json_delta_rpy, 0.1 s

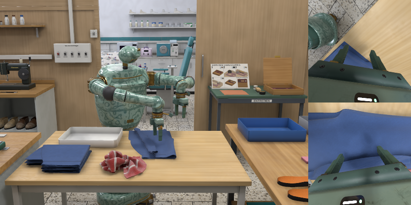R 593 -96 850, 1 0 -100, 92 -38 1, 100. L 540 143 931, 0 -1 -100, 100 -8 0, 65. Base. Camera 2015 -1264 1490, -76 61 -23, 63 78 -1

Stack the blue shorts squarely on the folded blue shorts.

{"right": {"position": {"x": -1.4, "y": -0.8, "z": -7.5}}}
